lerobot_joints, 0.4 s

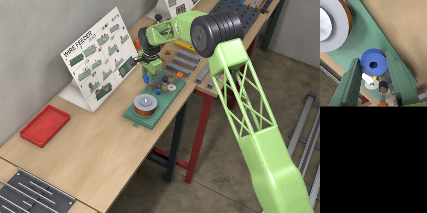R joints 4 54 78 0 48 -102, 1014 -71 114, 0 0 -100, 99 14 0, 37. Torso joints 717. Base. Camera -82 691 1352, 55 -42 -72, -53 -84 9
{"j1.pos": 4.2, "j2.pos": 53.6, "j3.pos": 78.5, "j4.pos": -0.2, "j5.pos": 47.8, "j6.pos": -102.0, "grip.pos": 35, "t1.pos": 717.2, "forward.pos": 0.0, "left.pos": 0.0, "turn_left.pos": 0.0}

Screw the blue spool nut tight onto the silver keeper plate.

{"j1.pos": 2.6, "j2.pos": 50.2, "j3.pos": 85.3, "j4.pos": -0.1, "j5.pos": 44.5, "j6.pos": -132.8, "grip.pos": 25, "t1.pos": 717.2, "forward.pos": -0.1, "left.pos": 0.2, "turn_left.pos": 0.0}
